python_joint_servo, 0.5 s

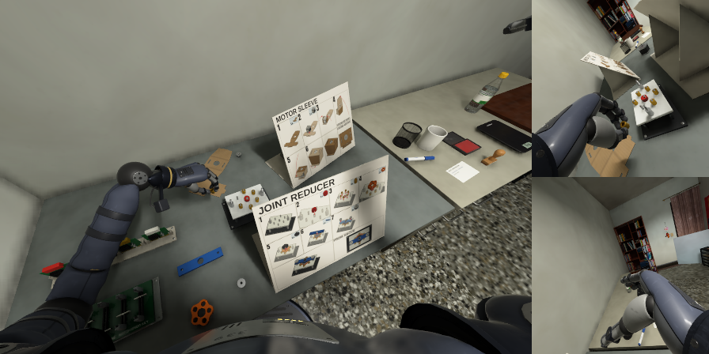R joints 47 87 -6 131 35 -93 119, 470 -467 585, 91 -5 -40, 8 -95 31, 96, tips 15 -12 123, 21 106 124, 4 106 125, -13 107 122, -28 104 102. L joints 15 33 -14 110 67 -70 -35, 498 159 127, 14 -21 -97, -50 83 -25, 4, tips 15 -38 124, 24 -61 125, 6 -54 124, -10 -43 56, -22 -42 51. Torso joints 672. Base. Camera 125 -4 654, 62 -4 -79, -6 -100 0
right.servo_j([0.814, 1.510, -0.102, 2.293, 0.613, -1.627, 2.083])
right.gripper.move(0.096)
right.move_thumb(0.015, -0.012, 0.123)
right.move_index(0.021, 0.106, 0.124)
right.move_middle(0.004, 0.106, 0.125)
right.move_ring(-0.013, 0.107, 0.122)
right.move_little(-0.028, 0.104, 0.102)
left.servo_j([0.256, 0.568, -0.236, 1.913, 1.161, -1.220, -0.612])
left.gripper.move(0.004)
left.move_thumb(0.015, -0.038, 0.124)
left.move_index(0.024, -0.061, 0.125)
left.move_middle(0.006, -0.054, 0.124)
left.move_ring(-0.010, -0.043, 0.056)
left.move_little(-0.022, -0.042, 0.051)
torso.move(0.672)
base.move(0.000, 0.000, 0.000)

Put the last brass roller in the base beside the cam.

right.servo_j([0.826, 1.498, -0.106, 2.293, 0.608, -1.635, 2.073])
left.servo_j([0.459, 0.421, -0.490, 1.796, 1.014, -1.369, -0.573])
left.gripper.move(0.000)
left.move_thumb(0.017, -0.047, 0.121)
left.move_index(0.022, -0.054, 0.122)
left.move_middle(0.006, -0.052, 0.123)
